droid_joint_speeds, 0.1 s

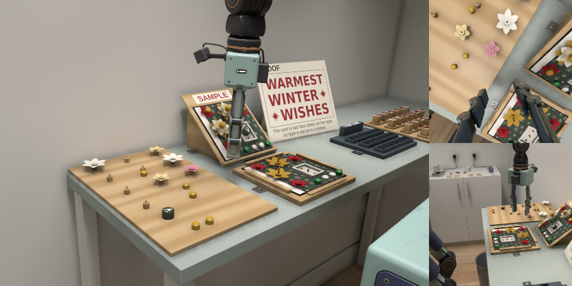R joints 27 41 10 97 -7 42 -56, 526 -164 86, 2 3 -100, 67 -74 -1, 54. Torso joints 372. Base. Camera 1 422 363, 66 -67 -34, -70 -71 4

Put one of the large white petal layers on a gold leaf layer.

[-0.62, 0.46, -0.27, -0.91, 0.05, 0.42, 0.97, 0.61, 0.000, 0.000, 0.000, 0.00]
